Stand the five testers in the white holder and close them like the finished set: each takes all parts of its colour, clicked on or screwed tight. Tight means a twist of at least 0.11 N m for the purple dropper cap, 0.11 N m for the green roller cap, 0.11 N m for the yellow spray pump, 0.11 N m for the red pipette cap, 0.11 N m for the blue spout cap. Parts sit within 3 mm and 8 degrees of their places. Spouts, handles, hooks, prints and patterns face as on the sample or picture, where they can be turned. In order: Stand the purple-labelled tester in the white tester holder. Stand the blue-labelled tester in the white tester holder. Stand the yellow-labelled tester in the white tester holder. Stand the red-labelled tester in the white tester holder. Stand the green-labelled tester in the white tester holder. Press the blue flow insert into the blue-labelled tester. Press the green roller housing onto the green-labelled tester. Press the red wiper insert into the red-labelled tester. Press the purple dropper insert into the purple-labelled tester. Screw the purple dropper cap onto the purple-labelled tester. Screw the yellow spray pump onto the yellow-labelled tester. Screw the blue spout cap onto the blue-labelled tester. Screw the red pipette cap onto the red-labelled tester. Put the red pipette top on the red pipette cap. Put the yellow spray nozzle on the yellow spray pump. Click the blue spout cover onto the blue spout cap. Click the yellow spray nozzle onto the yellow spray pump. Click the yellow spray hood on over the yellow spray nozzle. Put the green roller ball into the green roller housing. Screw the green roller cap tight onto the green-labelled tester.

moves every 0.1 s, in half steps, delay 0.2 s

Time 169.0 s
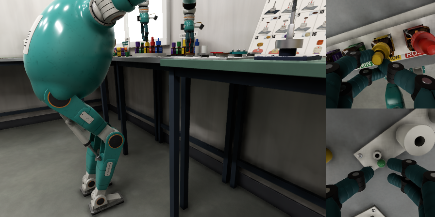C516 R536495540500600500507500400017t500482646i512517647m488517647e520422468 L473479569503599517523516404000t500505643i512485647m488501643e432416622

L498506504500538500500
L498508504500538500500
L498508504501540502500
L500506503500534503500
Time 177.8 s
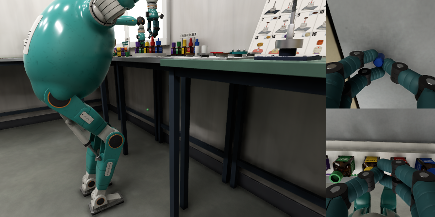C516 R484474573500600500565500424000t500496644i512504646m488504645e509407502 L458498669502600507541505409000t500510644i512488647m488499643e382436653

R500500500m500498499
Ri500498499m500498499 Li500509497
Rt500502499 Lt500496498i500507497m500499500
hold
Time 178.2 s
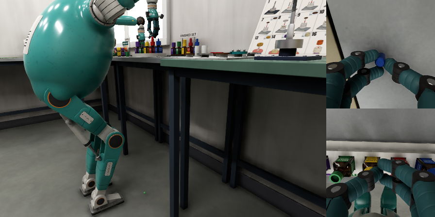C516 R484474573500600500565500424000t500495645i512504646m488505646e509407502 L458498670502600507541505409002t500513645i512490647m488497645e383436653

hold
hold
hold
R507494486t500498500i500501500m500502500 L500494497504502499500
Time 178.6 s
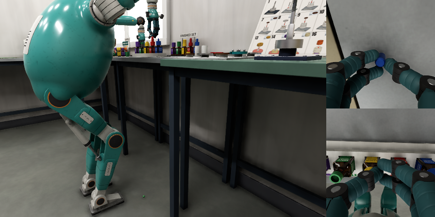C516 R484474573500600500565500424000t500495644i512504646m488505646e509407502 L458498670502600507541505409002t500512645i512490647m488497645e383436653

R516488469t500485502i500514502m500515502 L501486492510506497500
R525484446t500471501i500529501m500528501 L507464471509514498500
R532484429t500469500i500532500m500531500 L513444450503522500500
R542484416t500478499 L519430435501524502500
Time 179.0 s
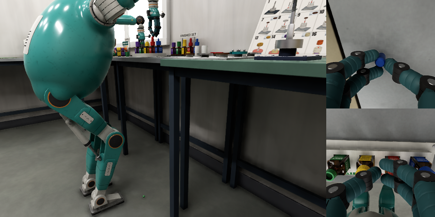C516 R487472568500600500565501424004t500488646i512510647m488511647e510407499 L458496668503599511538509408002t500512645i512490647m488497645e381436653

R547484409e511506397 L520426427500524500500
R547486404e504508392 L520428427500526500500
R546486402 L516432432500526500500
R547486404 L516442440498524501500
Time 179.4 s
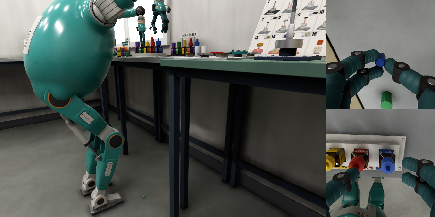C516 R496469550500600501565501424058t500462645i512537647m488537646e514408479 L462481654505599511521510403002t500512645i512490647m488497645e384431651

R549486405 L515454452498524501500
R547486404 L510466465500524500500
R546486405 L505476475500524500500
R544488409 L503488487
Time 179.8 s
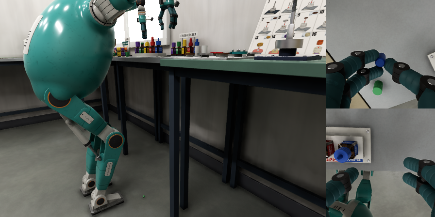C516 R507466528499600501565501424059t500461645i512538647m488538646e513413456 L466469642507599510502510400002t500512645i512490647m488497645e388426649

R542490416 L502496496498504501500
R537492428
R530492442 L500500500500500500500
R521494457 L498502501
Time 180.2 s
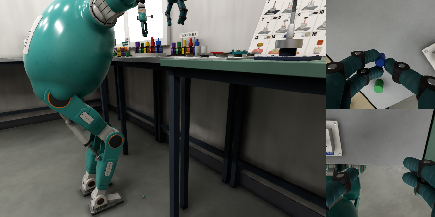C516 R516463509499600501565501424059t500461645i512538647m488538646e508421437 L466467639508599509493509401002t500512645i512490647m488497645e390425649

R516496469
R509498485
L501500502
R500500500
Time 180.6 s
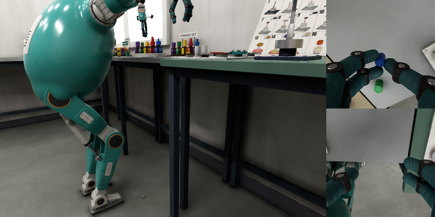C516 R521462500500600500565501424059t500461645i512538647m488538646e504425430 L466467639508599509493509401002t500512645i512490647m488497645e390425649

hold
L500500497
L503500485t500496499i500508496e503494497
L507500468e511488494
L515500449
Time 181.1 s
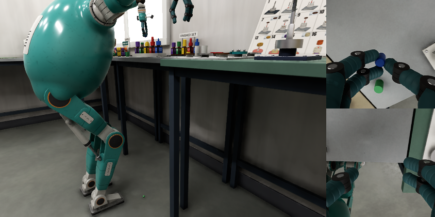C516 R521462500500600500565500424059t500461645i512538647m488538646e504425430 L466467639508599509493509401002t500512645i512490647m488497645e390425649

L519500432
L522500417
L526498409
L526500403
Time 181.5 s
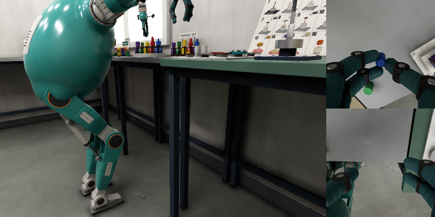C516 R521462500500600500565500424059t500461645i512538647m488538646e504425430 L469467629508599509493509401002t500513645i512490646m488497645e394423647

L526500400e558482470
L528500402
L526500403
L526500403
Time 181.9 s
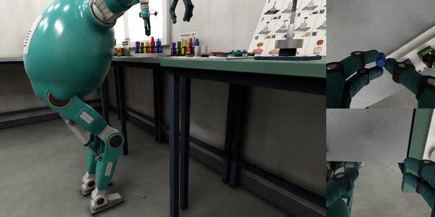C516 R521462500500600500565500424059t500461645i512538647m488538646e504425430 L475467608508599509493509401003t500513645i512490646m488497645e407420642

L526500403
L526500403e562484443
L526500403e558482439
L526500403e556486436
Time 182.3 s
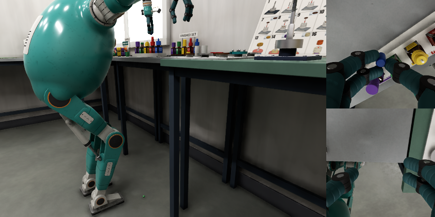C516 R521462500500600500565500424059t500461645i512538647m488538646e504425430 L480467586507599509493510401003t500513645i512490646m488497645e422418632

L525500404t500495498i500506498e555492431
L524500410e548492432
L522500417
L519500429
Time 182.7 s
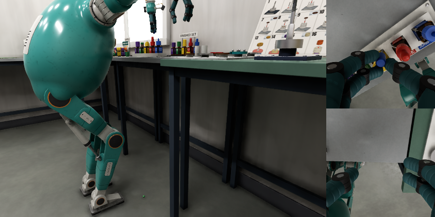C516 R521462500500600500565500424059t500461645i512538647m488538646e504425430 L486467565507599509493510401003t500513645i512490646m488497645e434414618

L515500443
L512498459
L507500471
L503500485
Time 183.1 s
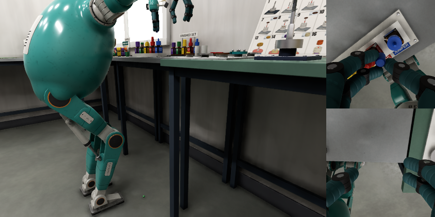C516 R521462500500600500565500424059t500461645i512538647m488538646e504425430 L490467549507599509494510401002t500513645i512490647m488497645e442413605

L502500496
hold
hold
L504520502494500502500
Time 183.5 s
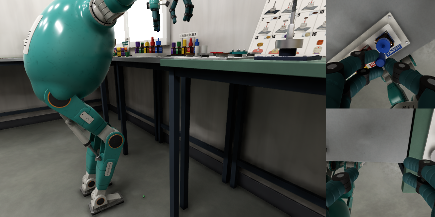C516 R521462500500600500565500424059t500461645i512538647m488538646e504425430 L491467545508599509493510401002t500513645i512490647m488497645e444413601

L508538504489500506500
L505534503492500506500
L501522502
L499516498
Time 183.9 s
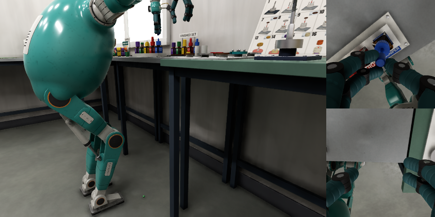C516 R521462500500600500565500424059t500461645i512538647m488538646e504425430 L492472545505600505493505400002t500513645i512490647m488497645e445417603

L500518500
L500522500
L500524500
L500514500
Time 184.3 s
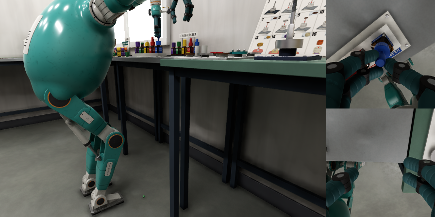C516 R521462500500600500565500424059t500461645i512538647m488538646e504425430 L492476545504600504493504400002t500513645i512490647m488497645e445419604

hold
hold
Lt500497499i500506498
Lt500499500i500502499
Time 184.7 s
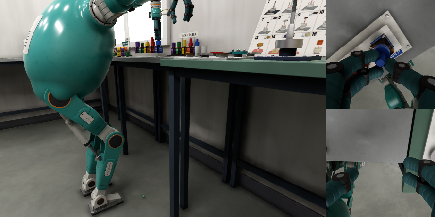C516 R521462500500600500565500424059t500461645i512538647m488538646e504425430 L492478545504600504493504400002t500513645i512490647m488497645e446421604

L500498500t500501500i500499500m500499500
Lt500502500i500498500m500497500
Lt500503500i500497500m500496500
Lt500504500i500496500m500495501
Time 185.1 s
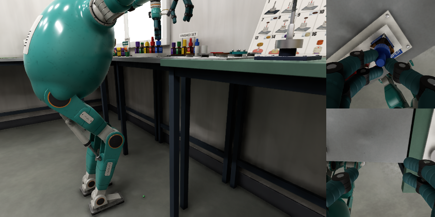C516 R521462500500600500565500424059t500461645i512538647m488538646e504425430 L492478545504600504493504400004t500514645i512488647m488496645e446421604

Lt500508500i500492500m500488501
L500498500t500505500m500488502
L501490504497500505500m500490501
L503480510492500509500m500494501
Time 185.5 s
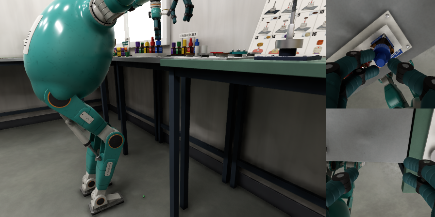C516 R521462500500600500565500424059t500461645i512538647m488538646e504425430 L492478545504600504493504400016t500520645i512483647m488489645e446421604

L507474518492500506500
L508476525
L505490522m500499500
L504504515
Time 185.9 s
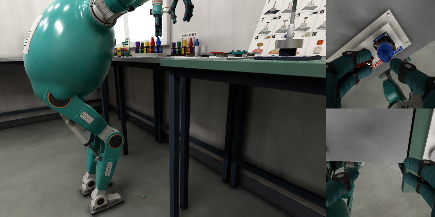C516 R521462500500600500565500424059t500461645i512538647m488538646e504425430 L493474548500600500493500400024t500521645i512480647m488481647e445421606

L504512507
L501514502
L500516500
L498518501
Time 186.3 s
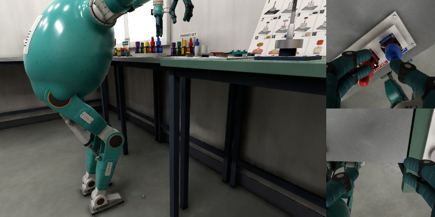C516 R521462500500600500565500424059t500461645i512538647m488538646e504425430 L494475551500600500493500400024t500521645i512480647m488480647e445421608

L500524503501500502500
L500530503
Lt500503502
Lt500504503
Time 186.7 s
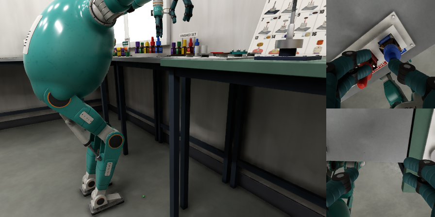C516 R521462500500600500565500424059t500461645i512538647m488538646e504425430 L494475550500600498493498400022t500519644i512480647m488480647e445422608

Lt500505503
Lt500506504
L499524506
L499514506t500507504e502496493
L499502506t500512504i500496499m500495500
L495492509t500522503i500487500m500487500
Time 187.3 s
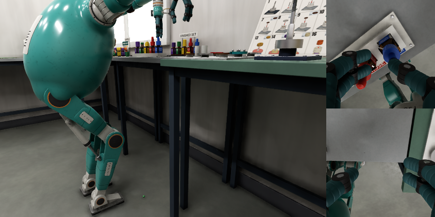C516 R521462500500600500565500424059t500461645i512538647m488538646e504425430 L494475550500600497493498400021t500519644i512480647m488480647e445423609

L487484513t500529501i500483500m500482500
L473482527t500524499
L459482544t500505498
L446484560t500494499
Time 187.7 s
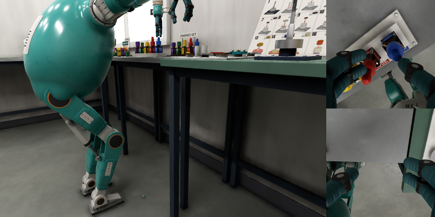C516 R521462500500600500565500424059t500461645i512538647m488538646e504425430 L493473552499600499493499400050t500537648i512470647m488471647e443420609

L437484568t500491499
L434484570e431488570
L433484573
L433486573
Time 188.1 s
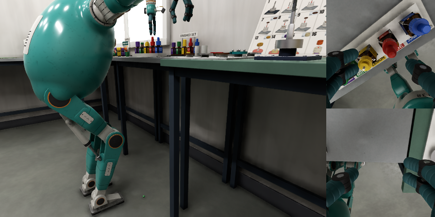C516 R521462500500600500565500424059t500461645i512538647m488538646e504425430 L482469564500600500493500400062t500541646i512463647m488462647e433419622

L435488572
L435488572
L434486570
L438488567e417502538
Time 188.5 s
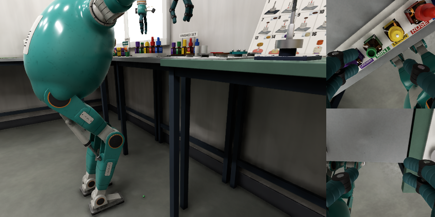C516 R521462500500600500565500424059t500461645i512538647m488538646e504425430 L467466580500600499493499400060t500540646i512463647m488462647e417418636

L445490559e422500528
L454492548
L462492542
L473494533
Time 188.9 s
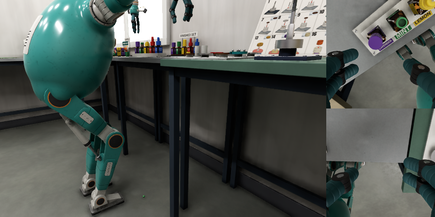C516 R521462500500600500565500424059t500461645i512538647m488538646e504425430 L453464595500600499493499400060t500540646i512463647m488462647e398419644

L481498521
L490500510
hold
hold
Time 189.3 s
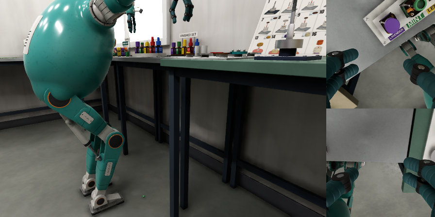C516 R521462500500600500565500424059t500461645i512538647m488538646e504425430 L447462602500600499493499400060t500540646i512463647m488462647e389421647

hold
R500500500500456500500
R500500500500412500500
R500500500500396500500
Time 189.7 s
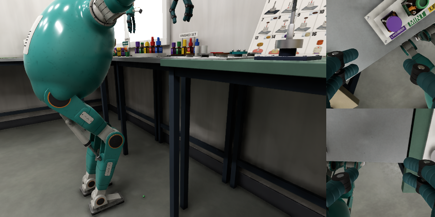C516 R521462500500600500568500427059t500461645i512538647m488538646e504425430 L446462602499600499493499400060t500540646i512463647m488462647e388421647

R500500500500394500500
R500500500500392500500
R500500503500398500500t500504500i500496500m500496500e497494500
R502504512500424500500t500512500i500488500m500488500
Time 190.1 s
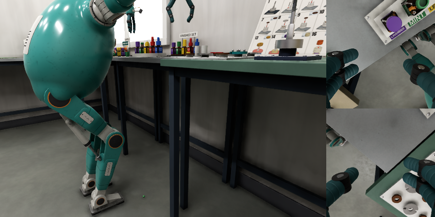C516 R521462500500600500600500496059t500461645i512538647m488538646e505425430 L447462602499600499493499400060t500540646i512463647m488462647e389421647

R505508525500448500500i500488500
R509516536498460501500t500511500i500488500m500488500
R512518549500464500500t500503500i500498500m500498500
R513522562500464500500t500502500i500497500m500498500
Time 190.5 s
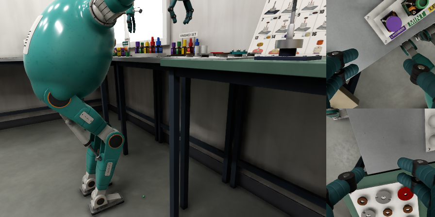C516 R522463504500600500588500548040t500471645i512529647m488529646e505424432 L446462602499600499493499400060t500540646i512463647m488462647e389421647

R513526572500464500500t500501500m500499500
R515528578503464500500t500505499i500495499m500496499
R517530580503464500500t500501500i500499500m500499500e526486569
R517530580500464500500t500504499i500497499m500497499
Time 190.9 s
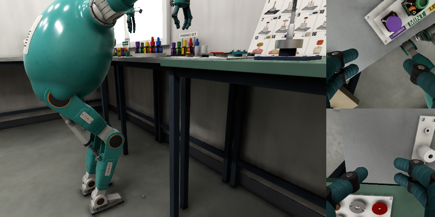C516 R524468518500600500572500570033t500474645i512525647m488525646e511421443 L446462602499600499493499400060t500540646i512463647m488462647e389421647

R517528580500464500500t500500501i500499500m500500501
R517530580502464499500t500503500i500497500m500497500
R517528580502464499500t500498501i500500501m500500501
R517528580502464499500
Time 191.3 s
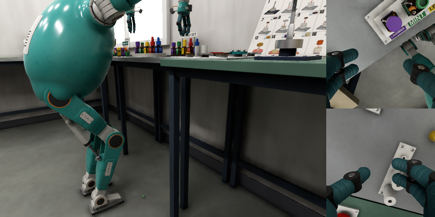C516 R528475535499600500550501587028t500477645i512522646m488523646e517419459 L447462602499600499493499400060t500540646i512463647m488462647e389421647

R517528580502464499500
R517530580502464499500t500499500i500501500e507512577
R517530580500464500500e502514581
R517528580500464500500e499520581
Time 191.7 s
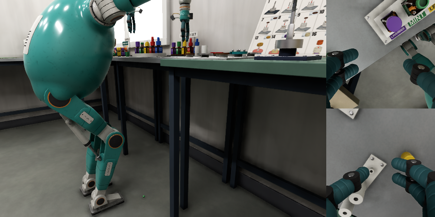C516 R532481553500600500524500597029t500476646i512522647m488523647e521421476 L447462602499600499493499400060t500540646i512463647m488462647e389421647

R515528581502464499500e497524581
R515528578502464499500e492526582
R516528575502464499500
R515526568502464499500
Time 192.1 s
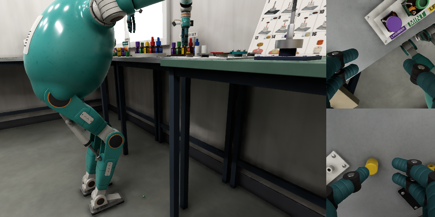C516 R535488571500600500497500600030t500476645i512523647m488523647e521426495 L447462602499600499493499400060t500540646i512463647m488462647e389421647

R511522561502464499500
R510518549500464500500
R509514542500464500500
R508512532502464499500
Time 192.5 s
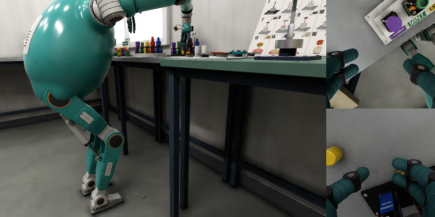C516 R538493585500600500470500595030t500476645i512523647m488523647e517432511 L447462602499600499493499400060t500540646i512463647m488462647e389421647

R505508522502466499500
R502504512500478500500
hold
hold
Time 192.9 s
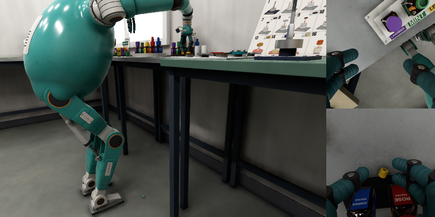C516 R539495591500600500447500584030t500476645i512523647m488523647e514437520 L447462602499600499493499400060t500540646i512463647m488462647e389421647

hold
R507506502502494499500t500501500i500498500m500498500
R512514505502490499500t500505499i500496499m500496499
R509522505500492500500t500501500i500499500m500499500
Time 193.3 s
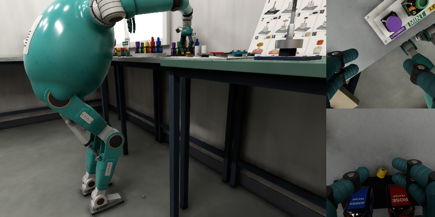C516 R539496591500600500445500583030t500476645i512523647m488523647e513437521 L447462602499600499493499400060t500540646i512463647m488462647e389421647

R504526505t500504499i500497499m500497499
R503522503t500501500i500498500m500498500
R503514503t500502500
R501510502t500505499i500496499m500496499
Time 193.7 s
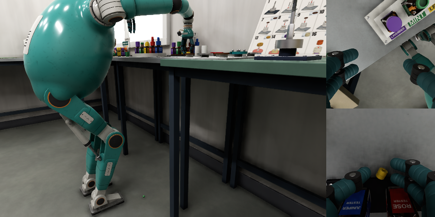C516 R541501592500600500441500581024t500479645i512520646m488520646e513440523 L447462602499600499493499400060t500540646i512463647m488462647e389421647

R500506500t500501500i500499500m500499500
Rt500499500i500501500
Rt500498501m500501501
R500500500t500502501i500497501m500497501
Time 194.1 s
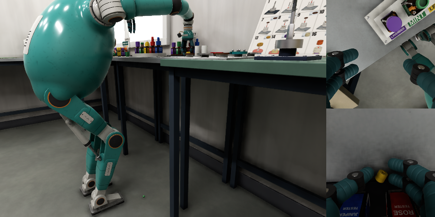C516 R541502593500600500441500581019t500481645i512518646m488518646e513441523 L447462602499600499493499400060t500540646i512463647m488462647e389421647

Rm500496501
Rt500505500m500495500
Rt500505500i500494500m500494500
Rt500505500i500494500m500495500
Rt500502499i500497499m500497499
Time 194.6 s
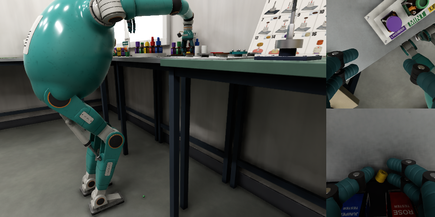C516 R541502593500600500441500581015t500483646i512516647m488515647e513441523 L446462602499600499493499400060t500540646i512463647m488462647e389421647

Rt500505498i500496498m500495498
Rt500507497i500495498m500493497
hold
Ri500497499
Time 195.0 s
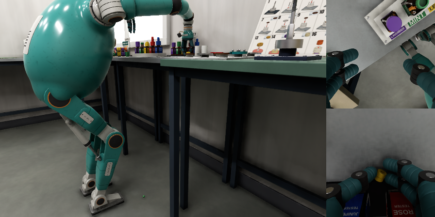C516 R541502593500600500441500581007t500487645i512511646m488512647e513441523 L447462602499600499493499400060t500540646i512463647m488462647e389421647

Rt500505498i500498499m500492497
hold
hold
hold
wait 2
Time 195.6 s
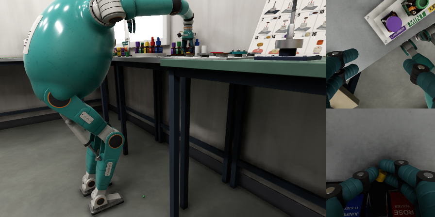C516 R541502593500600500441500581003t500489644i512506644m488512647e513441523 L447462602499600499493499400060t500540646i512463647m488462647e389421647

R495500497e502488496
R489498493e506486485
R487498490500494500500
R484500487500488500500
R483500488500478500500t500502500i500501501m500494498
